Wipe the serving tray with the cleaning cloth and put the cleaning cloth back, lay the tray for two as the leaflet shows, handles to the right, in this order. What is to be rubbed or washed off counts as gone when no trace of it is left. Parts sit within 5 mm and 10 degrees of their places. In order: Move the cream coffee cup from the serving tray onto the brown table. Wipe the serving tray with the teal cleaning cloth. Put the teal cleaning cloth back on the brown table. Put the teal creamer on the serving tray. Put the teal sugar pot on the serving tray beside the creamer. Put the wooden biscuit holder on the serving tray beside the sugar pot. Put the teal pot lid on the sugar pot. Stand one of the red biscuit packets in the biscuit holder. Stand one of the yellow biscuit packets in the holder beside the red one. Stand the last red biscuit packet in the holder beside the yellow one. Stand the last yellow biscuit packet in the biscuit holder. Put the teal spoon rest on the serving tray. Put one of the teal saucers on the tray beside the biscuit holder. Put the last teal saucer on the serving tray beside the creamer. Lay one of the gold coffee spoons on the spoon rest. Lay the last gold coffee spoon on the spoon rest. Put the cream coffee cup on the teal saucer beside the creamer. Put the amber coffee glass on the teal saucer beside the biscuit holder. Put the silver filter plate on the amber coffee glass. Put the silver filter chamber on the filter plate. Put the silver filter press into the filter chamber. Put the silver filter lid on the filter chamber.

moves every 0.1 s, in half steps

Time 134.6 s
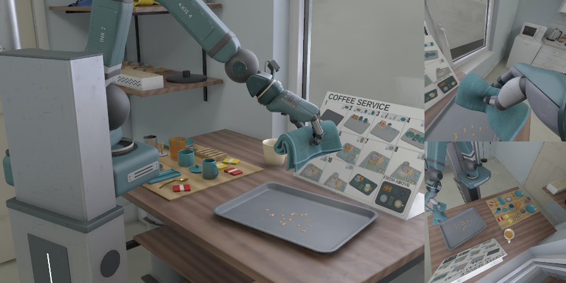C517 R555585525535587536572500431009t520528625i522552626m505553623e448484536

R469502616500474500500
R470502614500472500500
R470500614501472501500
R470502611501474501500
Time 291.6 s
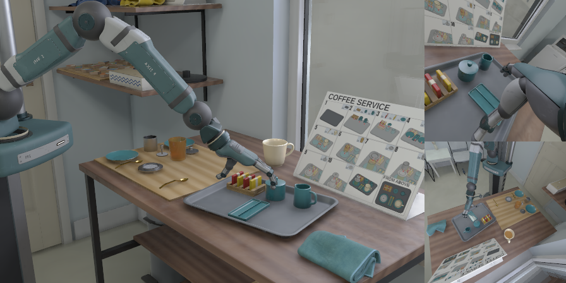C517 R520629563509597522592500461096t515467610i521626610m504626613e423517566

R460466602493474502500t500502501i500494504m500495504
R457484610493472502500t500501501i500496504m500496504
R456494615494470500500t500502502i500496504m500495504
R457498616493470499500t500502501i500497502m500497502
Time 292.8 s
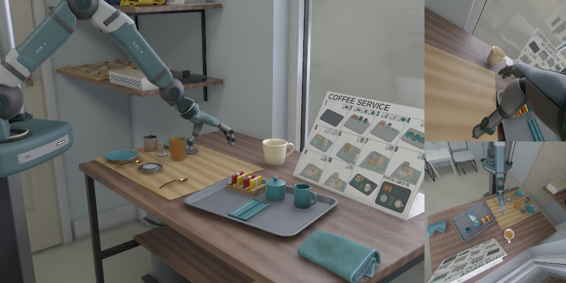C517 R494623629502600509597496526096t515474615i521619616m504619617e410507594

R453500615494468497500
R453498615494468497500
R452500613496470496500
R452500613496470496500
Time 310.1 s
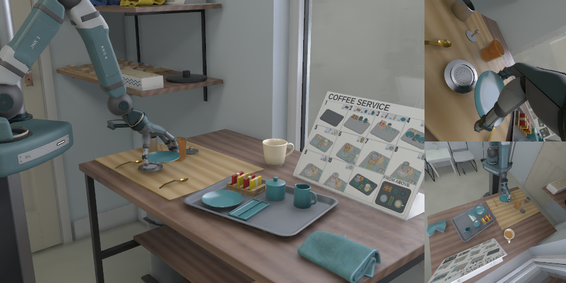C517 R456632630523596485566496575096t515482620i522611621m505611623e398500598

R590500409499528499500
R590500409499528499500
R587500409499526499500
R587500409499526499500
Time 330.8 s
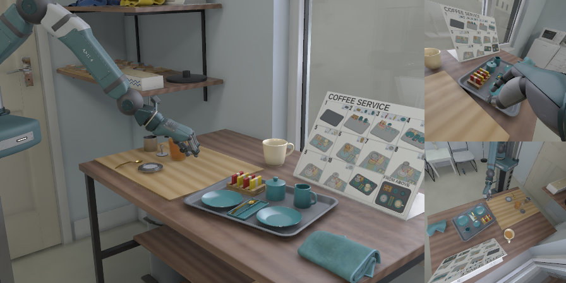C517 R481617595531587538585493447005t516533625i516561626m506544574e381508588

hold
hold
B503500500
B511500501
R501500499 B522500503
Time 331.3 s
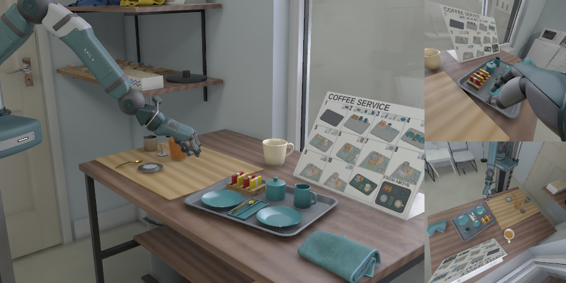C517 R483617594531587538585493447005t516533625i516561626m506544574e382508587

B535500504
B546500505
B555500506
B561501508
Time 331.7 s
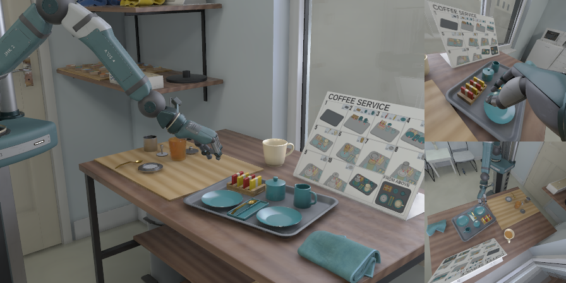C517 R500617585530587539586493449005t516533625i516561626m506544574e397508578

B566501508
B568501507
B568500506
B565500507
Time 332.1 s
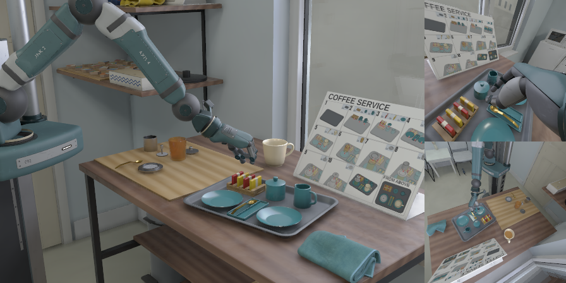C517 R524617575529587539587494450005t516533625i516561626m506544574e421508566

R499498501 B561500507
B554500507
B546500505
B534500504
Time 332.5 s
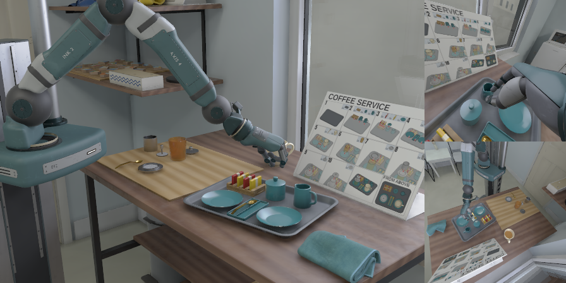C517 R543617567528587540588494452005t516533625i516561626m506544574e441508556

B522500503
B510500502
B506500506
B509500517
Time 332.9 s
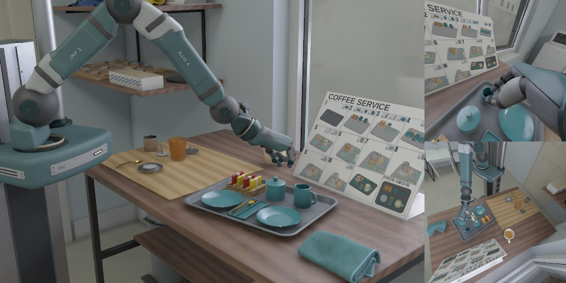C517 R547616568528587540588493453005t516533625i516561626m506544574e447508554

B516501532
R503502500 B523501546
R500500503 B529502557
B534502566
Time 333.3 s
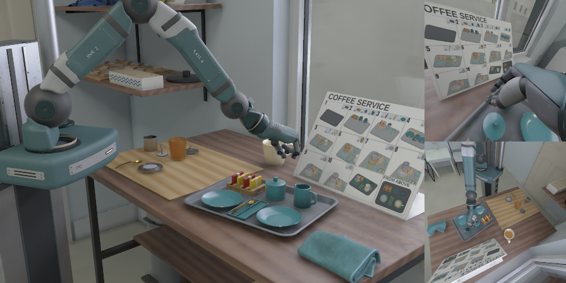C517 R553617589522587544594493466005t516533625i516561626m506544574e455508559

B537503573
R501502501 B539503576
B539503576
R499500501 B539503574
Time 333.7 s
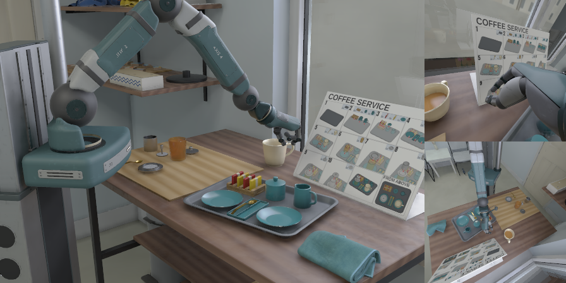C517 R557617621511587548599494488005t516533625i516561626m506544574e468508571

B536503570
B532502562
B527502551
R500498497 B521501540
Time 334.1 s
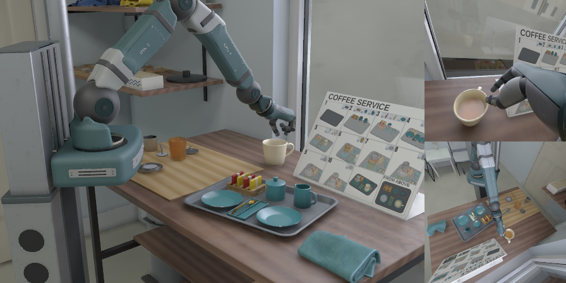C517 R555617647503587549600494505005t516533625i516561626m506544574e476508583

B514501527
B507501513
R500498497
hold
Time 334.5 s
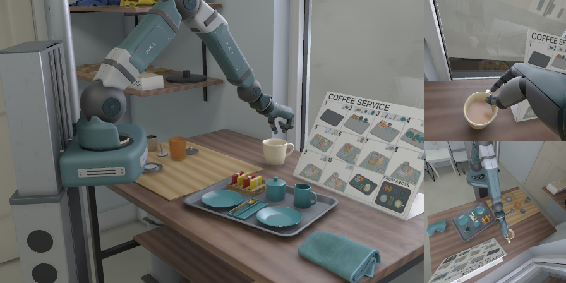C517 R555617651502587549599494508005t516533625i516561626m506544574e478508586

hold
hold
R480500501502504510500t500499500i500501500 B500500500
R458500501501508520500
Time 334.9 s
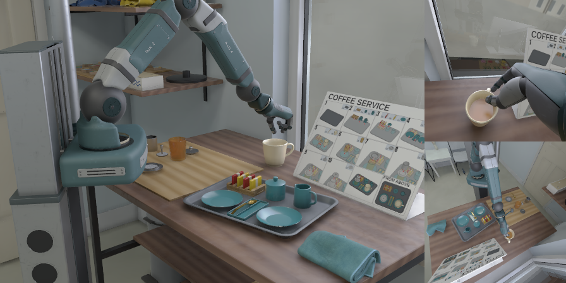C517 R552617651499587550600498506005t516532625i516561626m506544574e478508586

R439500501501510528500
R428500501500514533500
R422500501498516534500
R421500506497516535500
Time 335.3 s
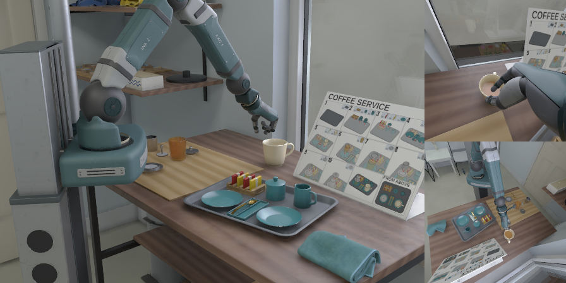C517 R537617652484585551598520497006t515532625i516562626m506544574e472503585

R418500506494516536500
R418500506493516534500
R417500504491518533500
R414500504488518533500
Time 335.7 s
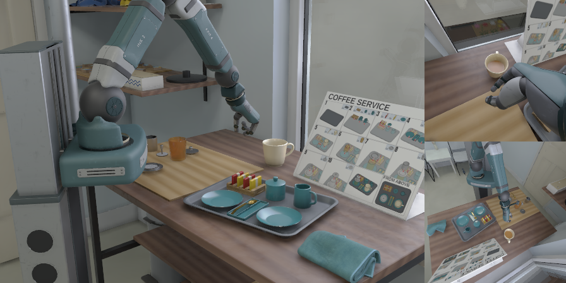C517 R519617652470582550589543483006t515532625i516562626m506544574e465499585

R412500506487518532500
R411500507485518530500
R408500507481518529500
R405500508480518528500
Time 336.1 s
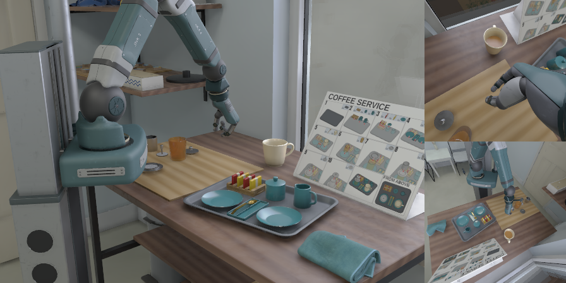C517 R500617653460579545575557466006t515532625i516562626m506544574e459497587

R405500508477518525500
R403500508474518522500
R403498508472516521500
R400498508469516518500
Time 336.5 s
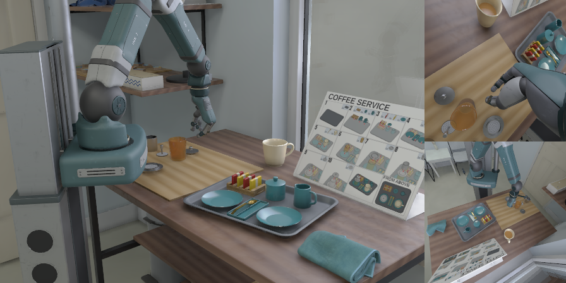C517 R480617654453580537560560447006t515532625i516562626m506544574e453497591

R400498508468514514500
R400500508465514511500
R401500506463512507500
R403500508463510501500
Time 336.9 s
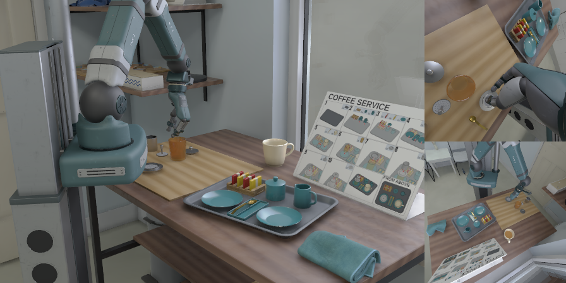C517 R458617655451585521550547427006t515532625i516562626m506544574e446499598

R403500508463508498500
R405500508464506494500
R407504506464506491500
R408512507466504487500
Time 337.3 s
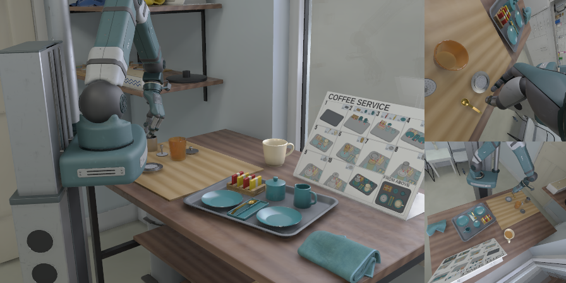C517 R438617656457590501548524415006t515532625i516562626m506544574e437505607

R413530509465502484500
R418548508470502483500
R441564505478500485500
R465570503487500491500
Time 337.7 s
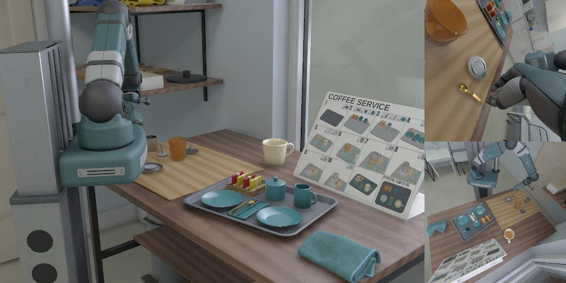C517 R422628657467593484548501412006t515532625i516562626m506544574e426518620

R489552500
R499528501
R503508500
R503504500
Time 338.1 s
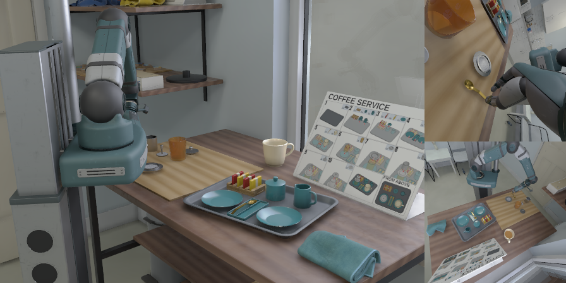C517 R422633657468593482548500412006t515532625i516562626m506544574e425524623

hold
hold
hold
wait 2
R501506499
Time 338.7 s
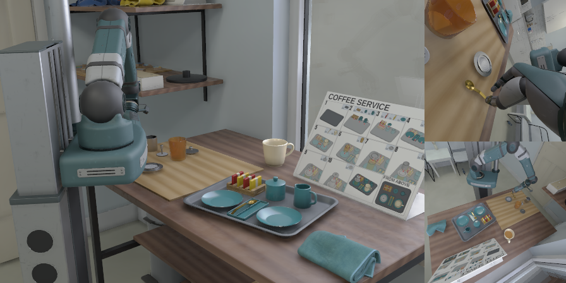C517 R422634657468593483548500412006t515532625i516562626m506544574e425524623

R504512498500502500500
R507514498
R506512500
R503508500
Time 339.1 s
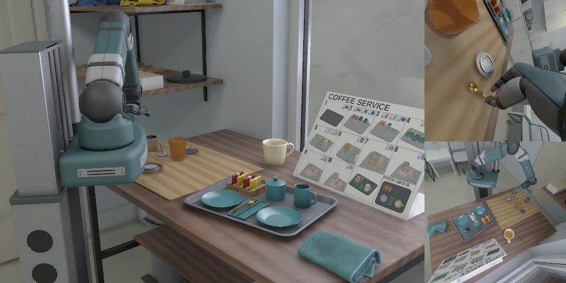C517 R423637657468593483547500412006t515532625i516562626m506544574e426526624

R503504500
hold
hold
hold
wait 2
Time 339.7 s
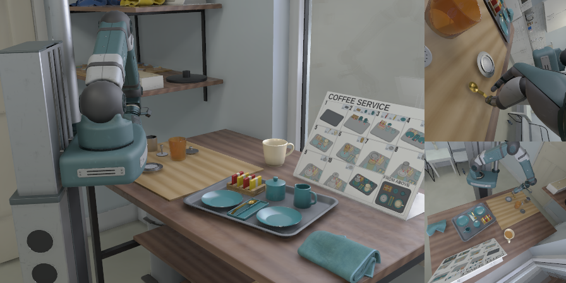C517 R423637657468593483547500412006t515532625i516562626m506544574e426526624

R500516500499500501500
R501530499497498503500
R501530499
R500518500
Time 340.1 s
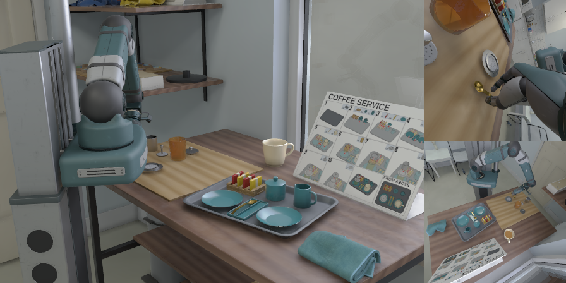C517 R423642657467592481548500412006t515532625i516562626m506544574e426529626

R500510500
R500506500
hold
hold
Rt500506500i500494500
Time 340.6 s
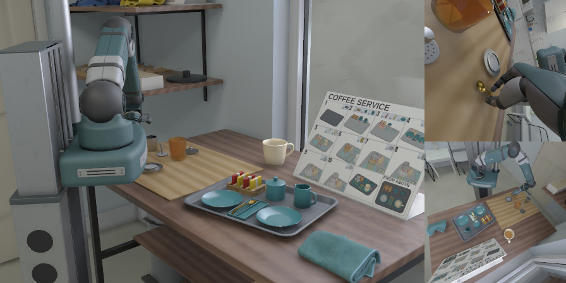C517 R423643657467593482548500412006t515532625i516562626m506544574e426530627

hold
Ri500494500
Rt500505500i501494500
Rt500502499i501497499
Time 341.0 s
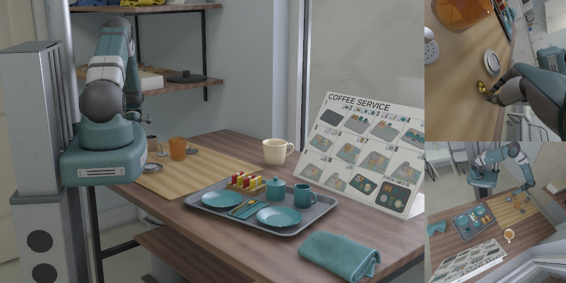C517 R423643657467593482548500412000t515536625i516557626m506544574e426530627

Rt500504498i501495498m500500498
Ri501495497m500500497
Ri500498498m500500497
Rm500500497
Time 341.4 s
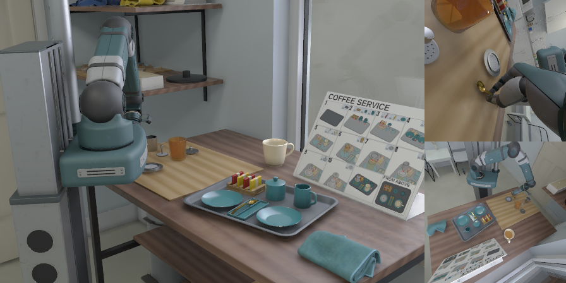C517 R423643657467593482548500412000t515536624i516554626m506544572e426530627

Rm500500497
hold
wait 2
R499500499
hold
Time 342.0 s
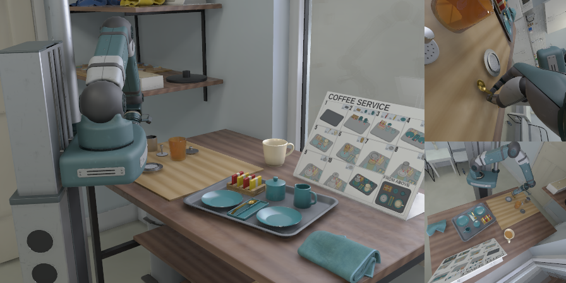C517 R423643657467593482548500412000t515537624i516556625m506544569e426530627

hold
hold
R500478500
R500460494
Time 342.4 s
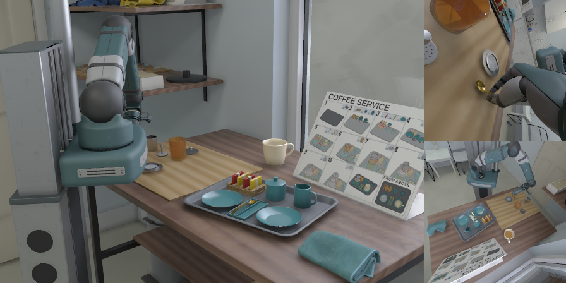C517 R423640657467593482548500412000t515537624i516556625m506544569e426529626

R502454472
R502460448
R504472440
R504484446
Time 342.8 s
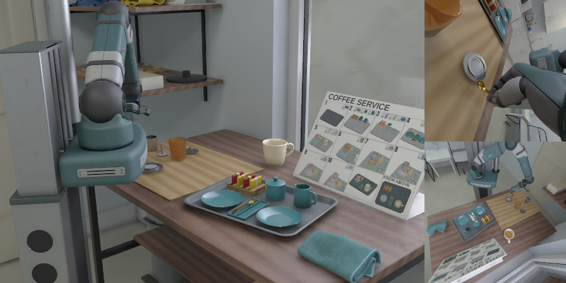C517 R424633648467593482548500412000t515537624i516556625m506544569e426519620

R502496469
R500500489
hold
hold
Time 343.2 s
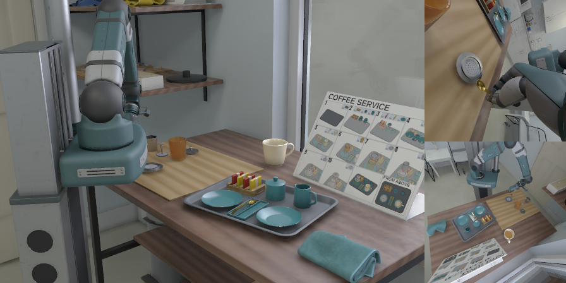C517 R424633644467593482548500412000t515537624i516556625m506544569e427516618

B499500503
B497500514
B494500529
Rt501504499 B492500544
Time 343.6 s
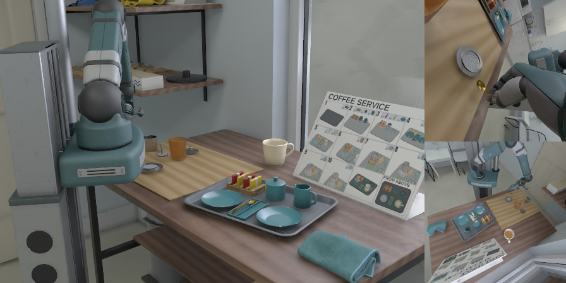C517 R417633645468592480553500415000t515537624i516556625m506544569e423517619

R496498499 B489499557
B487499567
B485499573
R497500500 B485499576
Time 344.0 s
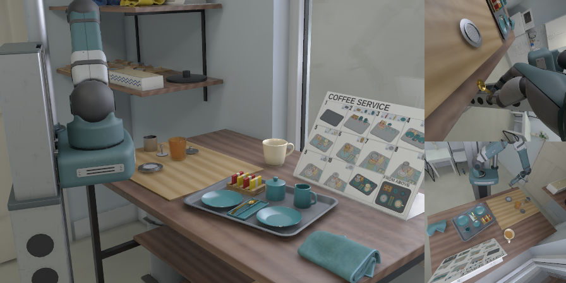C517 R393633642473593474568500427000t516537624i516556625m506544569e405516618

B485499575
B485499572
B486499565
B489499556
